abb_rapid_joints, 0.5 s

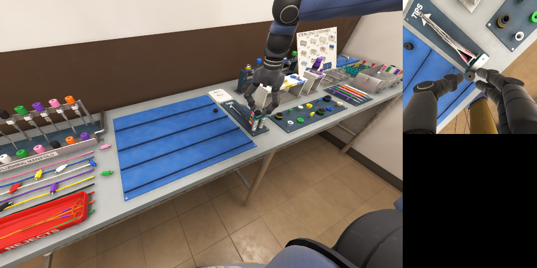R joints 142 54 -138 120 -74 22 -82, 629 -405 132, 0 0 -100, -66 -75 0, 25, tips 0 -25 176, 15 23 178, -15 23 178. Torso joints 601. Base. Head -14 44. Camera 134 -27 537, 69 -17 -70, -24 -97 0
MoveAbsJ [142.4,54.4,-138.2,120.5,-74.2,22.1,-82.0], vmax, fine, tool0;
g_MoveTo 25.5;
Set_thumb [0.0,-24.8,176.2];
Set_index [15.2,23.0,178.0];
Set_middle [-15.2,23.5,178.3];
Set_torso [601.4];
Set_base [0.0,0.0,0.0];
Set_head [-14.1,44.1];

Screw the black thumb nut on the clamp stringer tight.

MoveAbsJ [144.2,53.2,-141.5,120.6,-71.4,22.6,-136.1], vmax, fine, tool0;
g_MoveTo 25.1;
Set_thumb [0.0,-24.7,176.2];
Set_index [15.2,22.4,177.9];
Set_middle [-15.2,22.9,178.1];
Set_torso [603.4];
Set_head [-14.0,44.2];
